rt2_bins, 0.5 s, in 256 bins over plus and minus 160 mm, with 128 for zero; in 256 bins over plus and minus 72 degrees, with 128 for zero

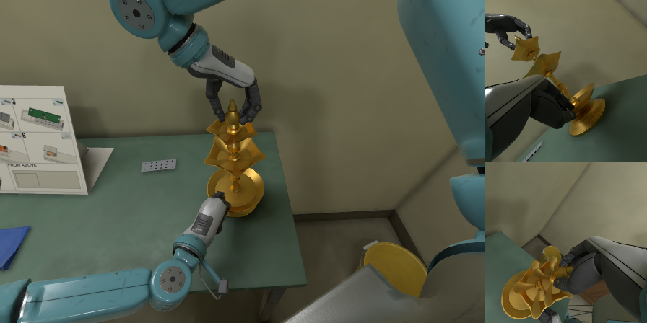R 471 -190 293, 1 0 -100, -41 -91 0, 23, tips 15 25 124, 22 62 125, 4 64 126. L 419 -133 62, 46 -49 -74, -51 54 -67, 0, tips 16 -37 123, 21 -49 125, 4 -51 124. Base. Head -28 49. Camera 140 -36 572, 58 -31 -75, -46 -89 0

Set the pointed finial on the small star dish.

0 129 129 128 128 128 169 156 128 122 128 128 137 128 128 136 127 128 128 128 128 128 128 255 128 128 128 128 128 128 128 128 128 128 128 128 128 128
